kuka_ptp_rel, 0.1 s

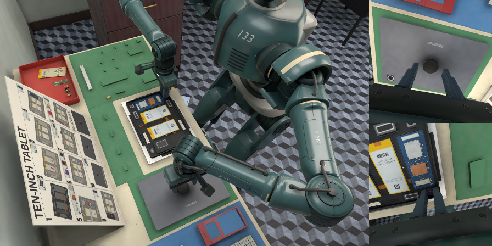R joints 86 34 -99 131 -100 83 -83, 298 -87 881, 0 0 -100, 2 -100 0, 15. L joints 92 65 -102 119 86 -81 -35, 387 269 896, 0 0 -100, 100 1 0, 54. Torso joints 375. Base. Camera 557 536 1693, -28 -48 -83, -90 43 5

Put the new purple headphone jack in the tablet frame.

R: PTP_REL {A1 -0.17, A2 0.09, A3 -0.18, A4 0.10, A5 -0.31, A6 -0.10, A7 0.05}
R: GRIP(7.8)
